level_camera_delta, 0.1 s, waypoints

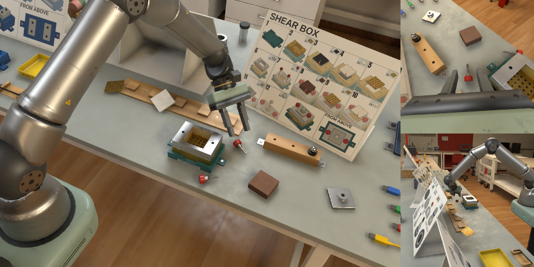R 143 736 718, 35 71 -62, -87 0 -49, 40. Base. Camera 802, 3 73 69, 100 -5 0

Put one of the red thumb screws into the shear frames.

R500526500500501500500 B500500500
